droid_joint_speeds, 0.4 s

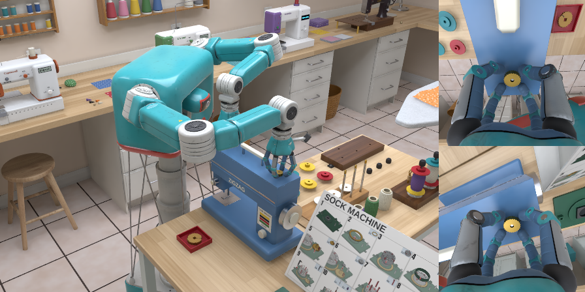R joints 79 55 -65 96 -88 94 -23, 486 -226 296, 1 0 -100, -17 -99 0, 32, tips 0 -23 123, 23 0 123, 0 22 123, -23 0 123. L joints 107 12 -80 100 -78 79 27, 278 -88 295, 1 0 -100, 16 -99 0, 32, tips 0 23 123, 23 0 123, 0 -23 123, -23 0 123. Torso joints 504. Base. Camera 702 -1425 1058, -29 83 -49, 95 33 0

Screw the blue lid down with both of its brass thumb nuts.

[0.00, 0.00, -0.01, 0.00, 0.00, -0.01, -2.06, 0.75, 0.000, 0.000, 0.000, 0.000, 0.000, 0.000, 0.000, 0.000, 0.000, 0.000, 0.000, 0.000, 0.13, 0.02, -0.14, 0.00, 0.12, -0.17, 2.02, 0.74, 0.000, 0.000, 0.000, 0.000, 0.000, 0.000, 0.000, 0.000, 0.000, 0.000, 0.000, 0.000, 0.003, 0.000, 0.000, 0.000]
